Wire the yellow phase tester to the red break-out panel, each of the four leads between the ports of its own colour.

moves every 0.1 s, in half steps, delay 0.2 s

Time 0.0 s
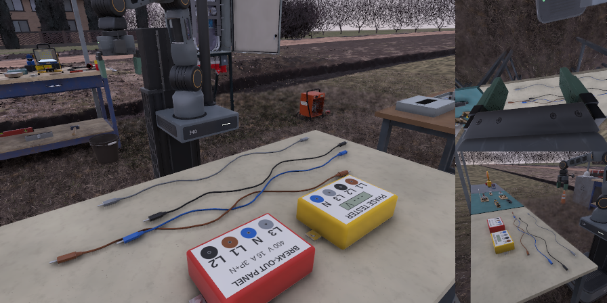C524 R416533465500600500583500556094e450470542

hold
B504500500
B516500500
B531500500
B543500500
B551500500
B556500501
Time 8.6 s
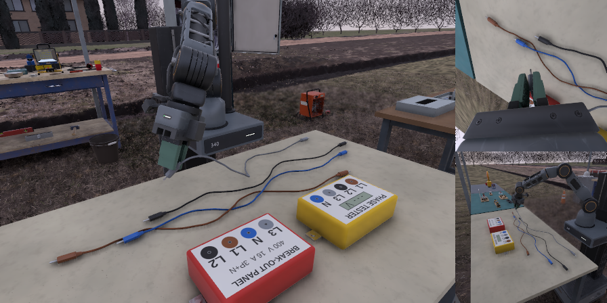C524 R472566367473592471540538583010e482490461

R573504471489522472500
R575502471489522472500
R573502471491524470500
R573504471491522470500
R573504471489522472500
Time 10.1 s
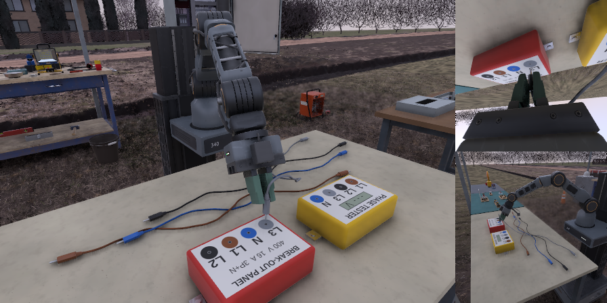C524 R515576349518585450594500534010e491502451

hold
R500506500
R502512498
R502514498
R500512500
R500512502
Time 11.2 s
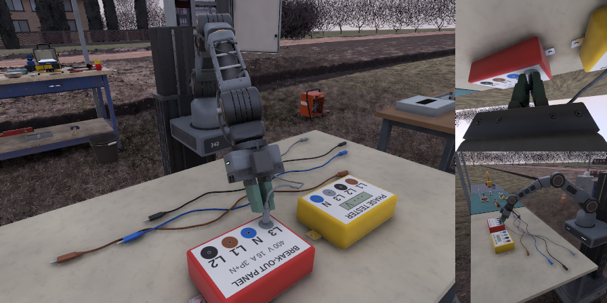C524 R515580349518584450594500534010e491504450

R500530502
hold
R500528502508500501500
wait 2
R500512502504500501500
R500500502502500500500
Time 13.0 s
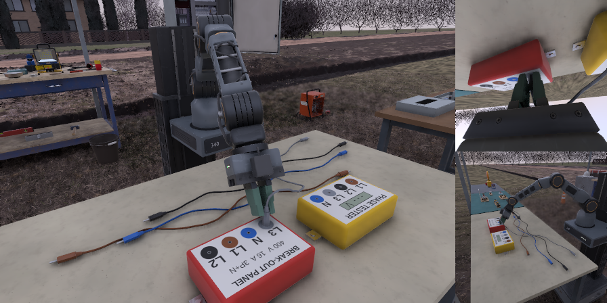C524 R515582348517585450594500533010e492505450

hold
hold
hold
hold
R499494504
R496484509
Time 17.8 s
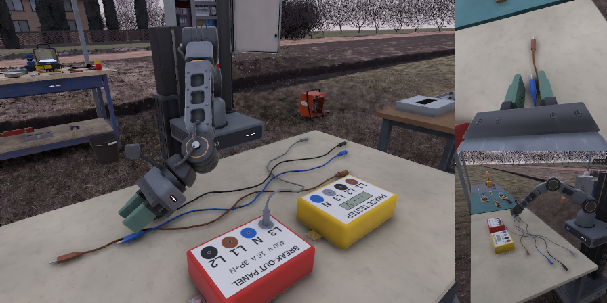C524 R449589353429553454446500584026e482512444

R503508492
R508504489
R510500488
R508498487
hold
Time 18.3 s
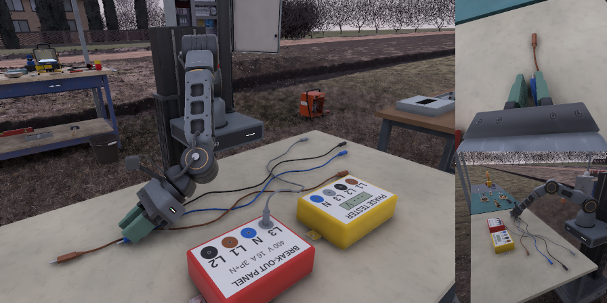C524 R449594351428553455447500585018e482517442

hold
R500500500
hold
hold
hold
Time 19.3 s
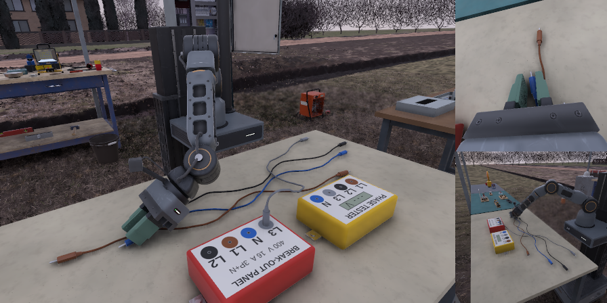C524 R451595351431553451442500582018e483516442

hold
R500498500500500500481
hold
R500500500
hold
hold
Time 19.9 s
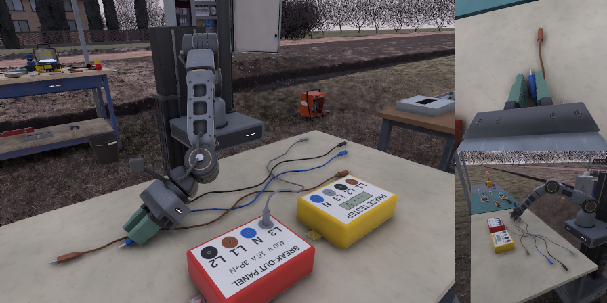C524 R451595351431553450441500581018e482516442

hold
hold
hold
R500490500498506491500
R500480502495512485500
R502468502494516479500
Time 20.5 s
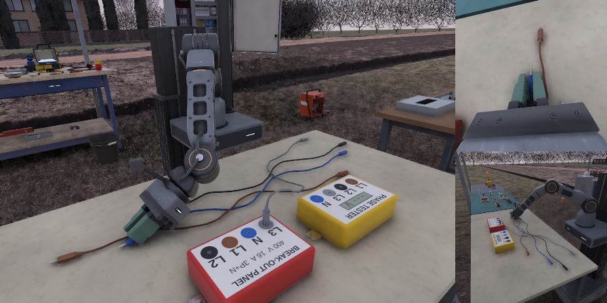C524 R451595351431553450441500581010e482516442

R502460500493520474500
R504456501493524472500
R506456503493524472500
R510456502493522472500
R512458500493522474500
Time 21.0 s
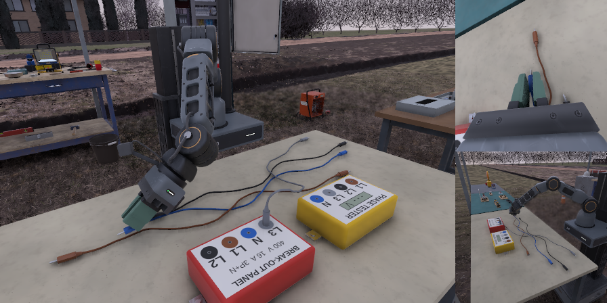C524 R452587351436564457457516589010e481510445

R516458499493522474500
R521460498493522472500
R525464498493522472500
R529468497491524472500
R535472496491524472500
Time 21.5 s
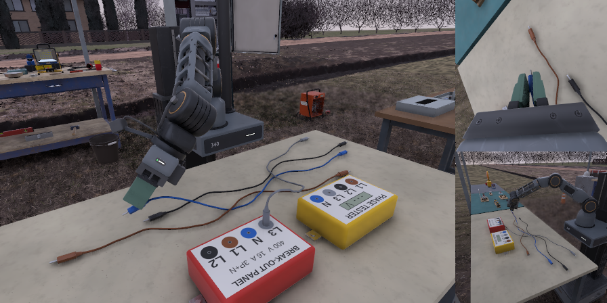C524 R456575351446576465483531594010e481506448

R538476495493522472500
R540482493493522474500
R544488494493522474500
R546492494493522472500
R546494494491522472500
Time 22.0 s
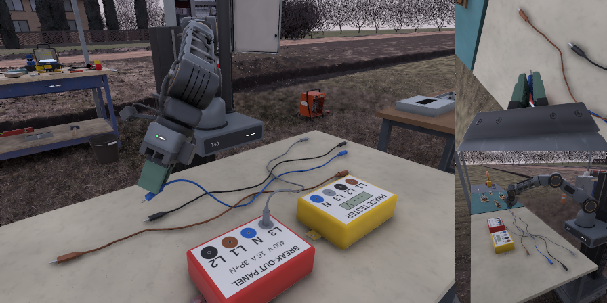C524 R464568350458585469511539592010e482506448

R548498493491522472500
R548500493493522472500
R548502493493522472500
R548504493491522472500
R548504493491522474500
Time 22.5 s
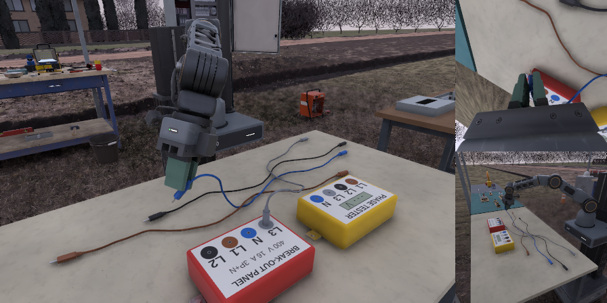C524 R478566348477592469543538582010e484507447

R550502491493522474500
R550502491493522472500
R550504493491522472500
R548506493491522472500
R549508491493522472500
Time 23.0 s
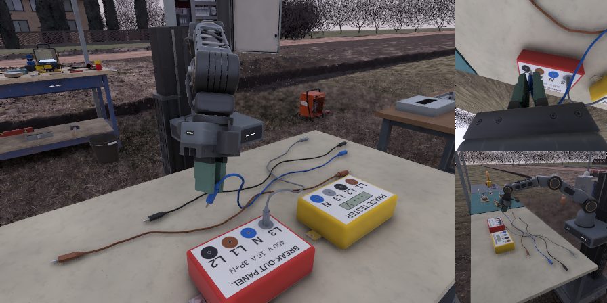C524 R492567345494593465569530566010e486509446

R544518492493522472500
R536524494491522472500
R523526498491522472500
R514526499493522474500
R508520499494518479500
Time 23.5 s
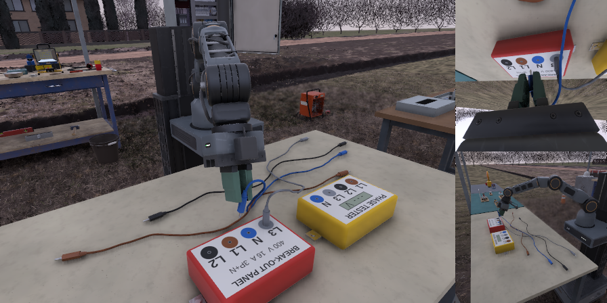C524 R505571343509590457587514547010e488508447

R504512501495512485500
R500506500
R500502500500502498500
R500500500
hold
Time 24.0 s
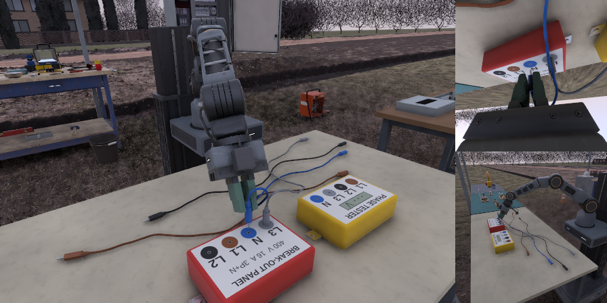C524 R507576343518585450594500534010e488506448

R500500500
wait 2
R500506500506500501500
R500514498512500500500
R500514498
R500512500
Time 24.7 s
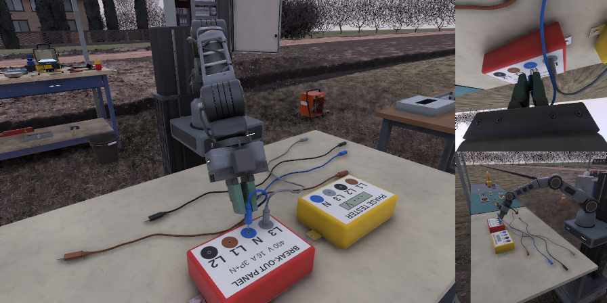C524 R507576343517586452594500534010e488507447

R500512502500500500500
R500516502
R500522502502500500500
R500528502504500503500
R500530502506500503500
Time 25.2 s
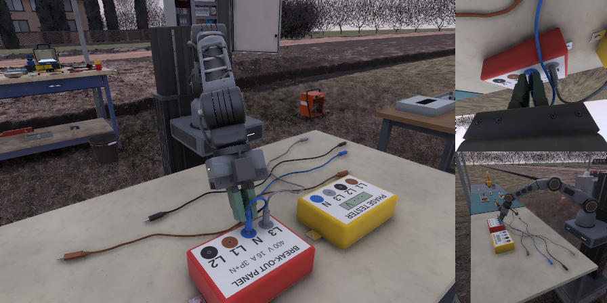C524 R507580343518587455594498533010e488510446

R500534502508500501500
R500532502
hold
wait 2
R500514502504500501500
R500502500502500500500
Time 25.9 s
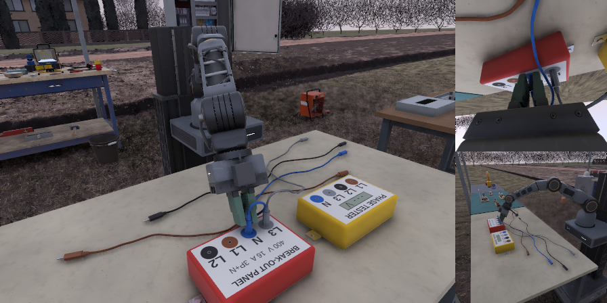C524 R507582343517588455594499534010e488512445

R500498500
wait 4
R500496502
hold
hold
R500496502500500500516
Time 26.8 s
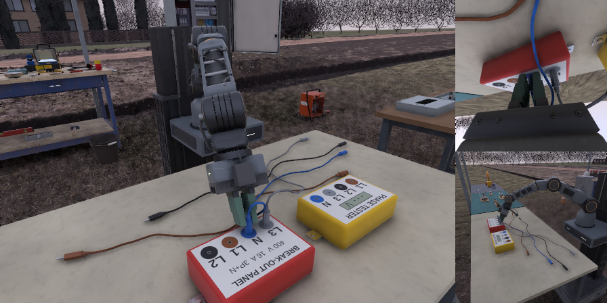C524 R507582343517588456594499533010e488511445

hold
hold
hold
hold
hold
R497494504
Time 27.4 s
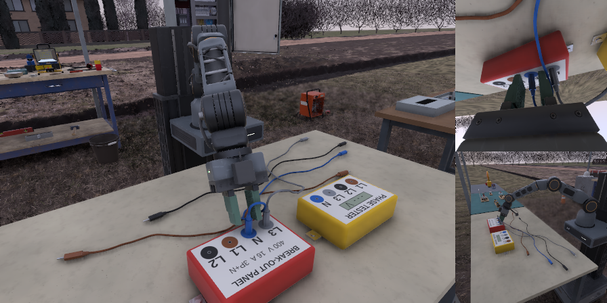C524 R507581343517588455594499533026e488511445

R496482509
R493466517500496502500
R488454522501492508500
R483450525501488514500
R477448526502484521500
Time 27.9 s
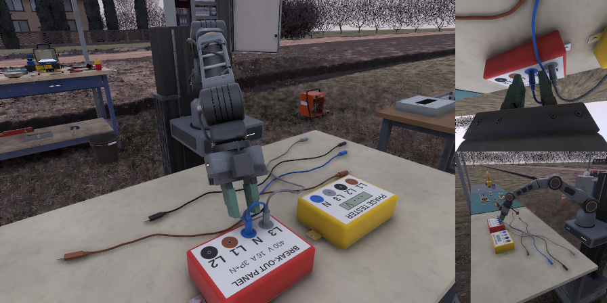C524 R506577345517588456594499535026e487507448

R465450524502482525500
R454456520501482527500
R445466512503482527500
R438478507505482527500
R435490500505484527500
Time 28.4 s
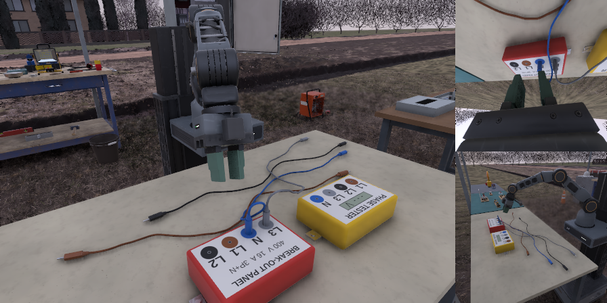C524 R499565351508590458587514547026e486497454

R434500496503484527500
R434506492505484529500
R435508490507484530500
R435508490507486530500
R434508492508486532500
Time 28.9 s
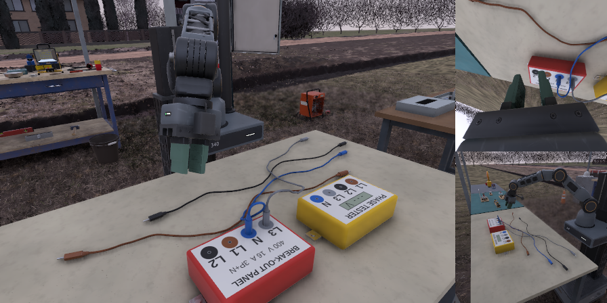C524 R482561352490592462572533561026e482498454

R437508490508486532500
R437508490511486530500
R437506490513486531500
R437508490513486531500
R437508490513486531500
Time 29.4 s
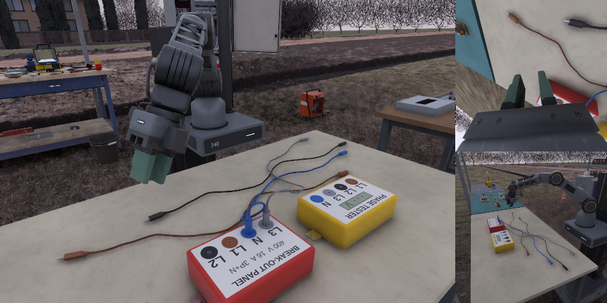C524 R462564349467588467548546575026e479503449

R437506490515486531500
R439508489517486532500
R439510489517486530500
R441516491519486530500
R445522490519484528500
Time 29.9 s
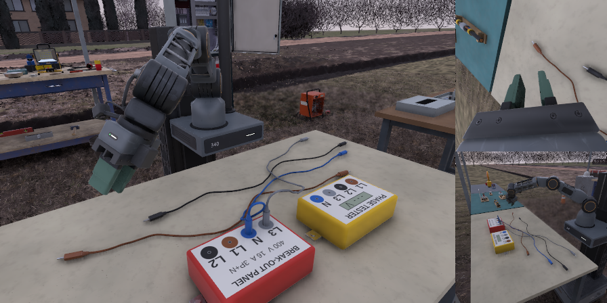C524 R446565347448581472525545586026e476512444

R451532489519484528500
R455540492521484528500
R467548492522484526500
R477554492522482524500
R487554494522482524500
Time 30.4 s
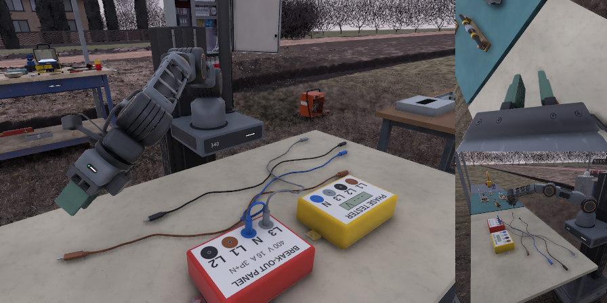C524 R429573344430568478498529596026e472526439

R495548495522482524500
R501538496520482522500
R501528496515486517500
R500516498510492510500
hold
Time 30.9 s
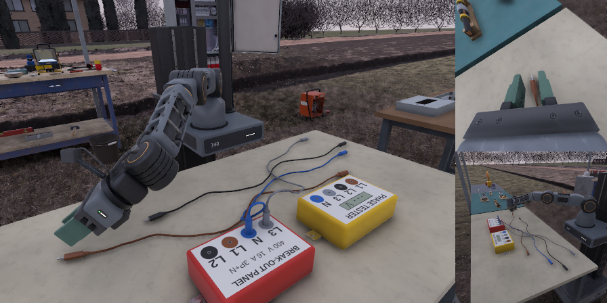C524 R426587343420556478477505597026e473539436

hold
hold
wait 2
R501520496500500500494
R503536494500502500500
R503536496
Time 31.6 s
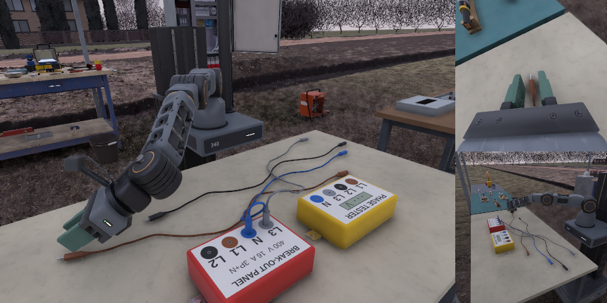C524 R426589343418553478474500597026e473541436

R500520498
R500508500
R500504500
hold
R500500500500500500479
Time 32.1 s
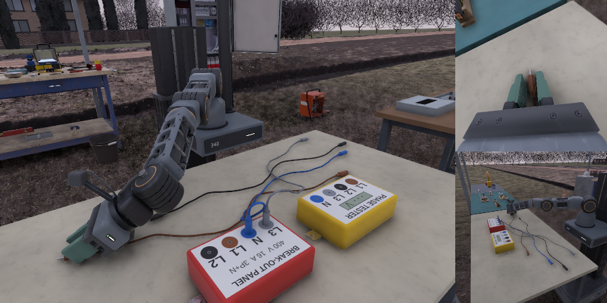C524 R426596342418553479475500597020e473553435

hold
hold
hold
hold
hold
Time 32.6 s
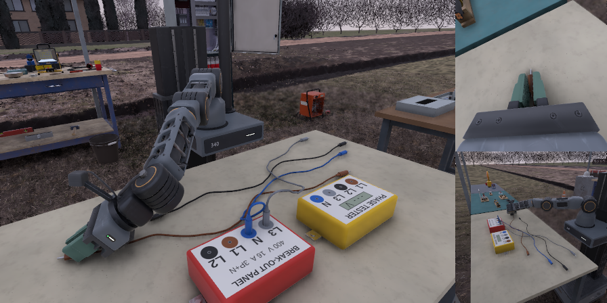C524 R426596342418553479475500597010e474553435

hold
hold
R500502500
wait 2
R502490500495506495500
R504476501488510488500
R506462503483512483500
R505452505478516478500
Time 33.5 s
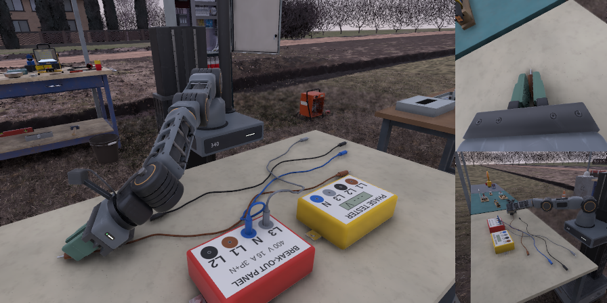C524 R427594342419555479478503597010e473554435

R509450504478516476500
R512448502478516476500
R516448501478516476500
R522452502478516476500
R528456501480514474500
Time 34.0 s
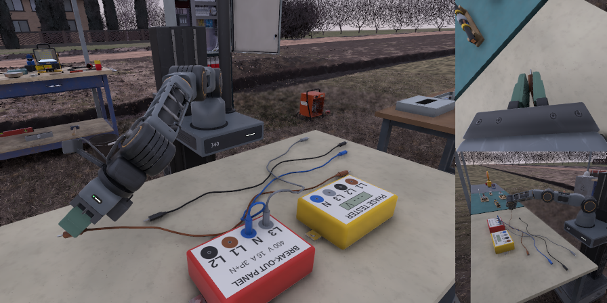C524 R429581342429566478495527596010e472535436

R533458500480514474500
R539464499480514474500
R545470498481512472500
R549476497483512472500
R551482497483514470500
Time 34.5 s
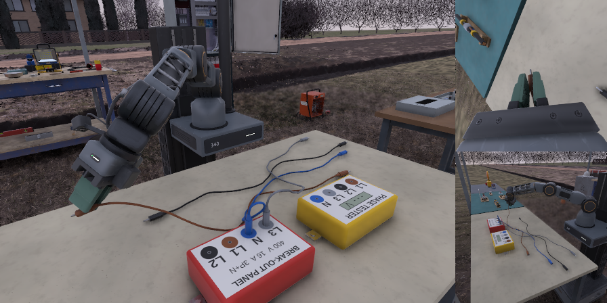C524 R438570342443577473517544588010e473523440

R554490496485512471500
R556494496485512471500
R556498496487512471500
R558500496487512471500
R558504496489512472500
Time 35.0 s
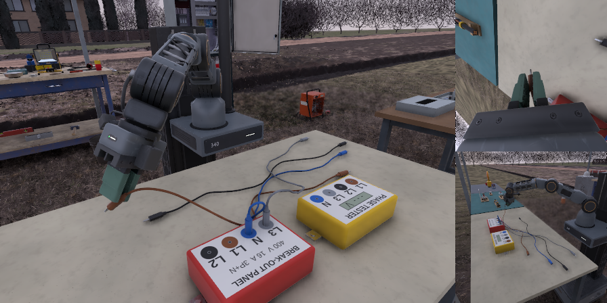C524 R452566341460585467538549578010e476516442

R558504494489512472500
R558504494491512470500
R558504496491512470500
R560504497493514472500
R560502497493514472500
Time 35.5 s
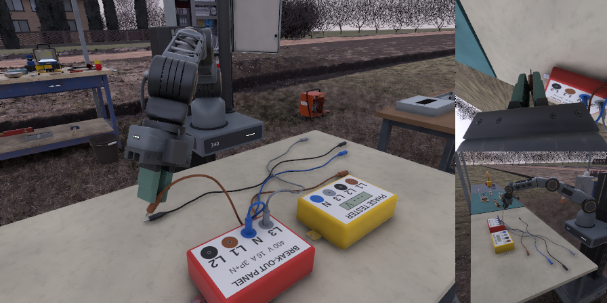C524 R469567339482590460563542566010e479513444

R560502495493514472500
R558502494495514473500
R560504495497514473500
R558506494497514473500
R554514496497514473500
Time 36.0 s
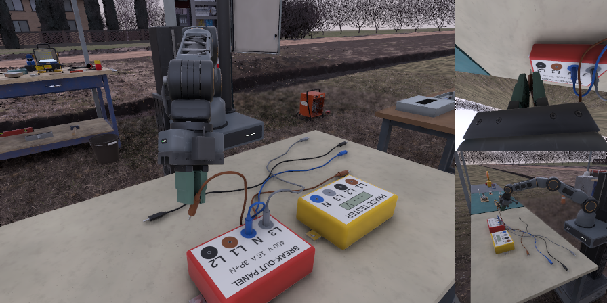C524 R486568338500590456580527553010e482512444

R545522498497516475500
R531526498496516477500
R518528499498516477500
R508524499499514482500
R502516500498510487500
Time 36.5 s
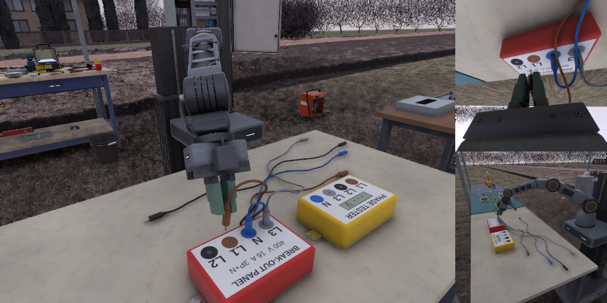C524 R498573337514587452592508540010e485512444

R500506502499504494500
R500500500
R500500500500500500500
hold
hold
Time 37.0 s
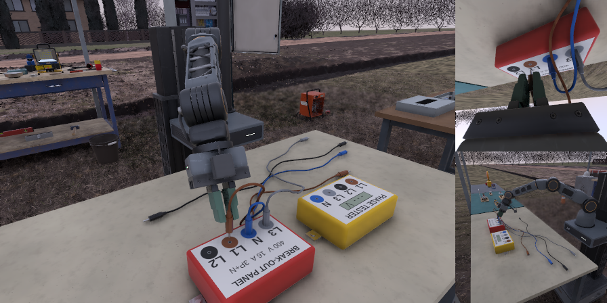C524 R499576337518585450594500534010e484512444

R500506500
R502512500
R502514500
R500512500
R500514502
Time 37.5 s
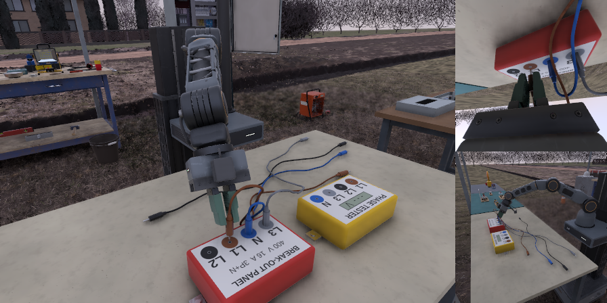C524 R499577337518585450594500534010e484513444

R500516502
R500522502502500500500
R500530502504500501500
R500532502506500501500
R500536502
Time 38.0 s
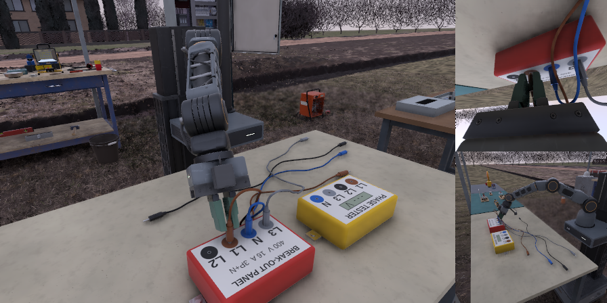C524 R499581337518585450594500534010e484514443

hold
hold
R500512502506500501500
R500500500504500501500
R502498502502500500500
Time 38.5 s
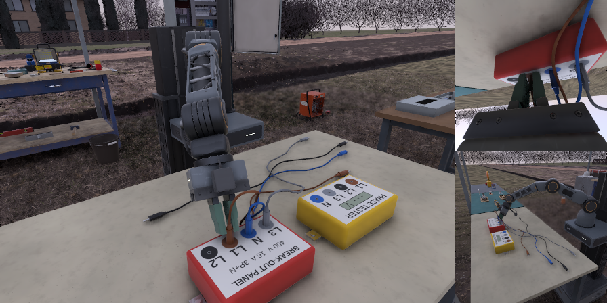C524 R499582337518584449594500533010e484514443

hold
hold
R500496500500498500516
hold
R500496502500500500500
hold
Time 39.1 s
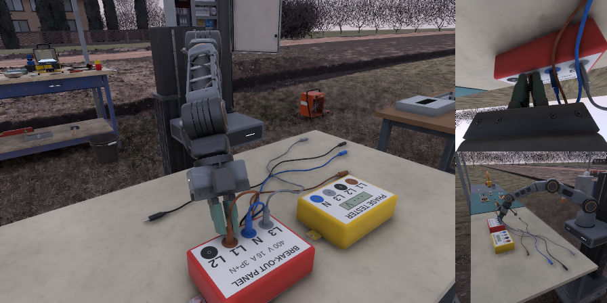C524 R499582337518585450594500534010e484514443

R500500500
hold
R500500500
R499490506
R496480511
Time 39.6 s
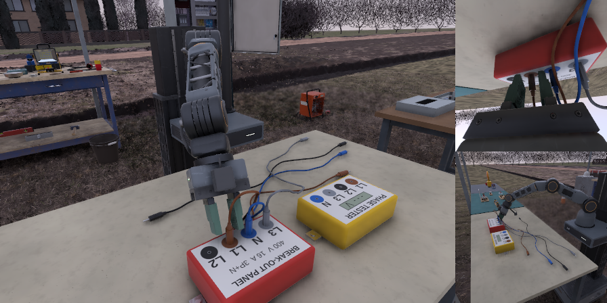C524 R499582337518585450594500534026e484514443

R493472517503494507500
R490464521505488515500
R487462524508482524500
R483460525509478528500
R481462525509476528500
